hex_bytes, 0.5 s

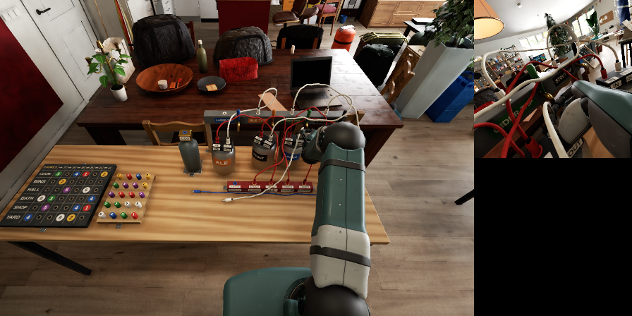R 321 717 793, -39 42 82, 90 0 43, 0, tips 18 35 106, 19 53 107, 7 44 67. Base. Camera 949, 0 76 65, 100 0 0

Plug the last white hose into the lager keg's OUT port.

80A7FA805800800800E2A7FA7BD8147F285880F7F37FF8407FD8007FA
